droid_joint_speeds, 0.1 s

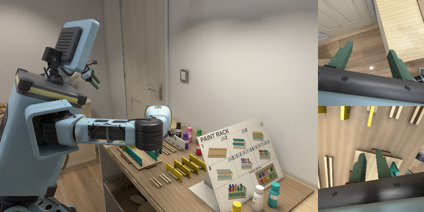R joints 116 48 -98 105 -91 84 -60, 492 -242 91, -1 0 -100, -89 -45 1, 20. L joints 115 86 -53 130 -90 93 13, 414 396 339, 57 0 -82, -41 -86 -29, 70. Torso joints 424. Base. Camera -34 -1067 651, 52 80 -30, 84 -55 -1

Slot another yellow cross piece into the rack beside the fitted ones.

[-0.02, 0.26, -0.04, -0.14, 0.01, -0.02, 0.31, 0.82, 0.00, -0.01, 0.00, 0.00, 0.00, 0.00, 0.00, 0.36, 0.001, 0.000, 0.000, 0.00]
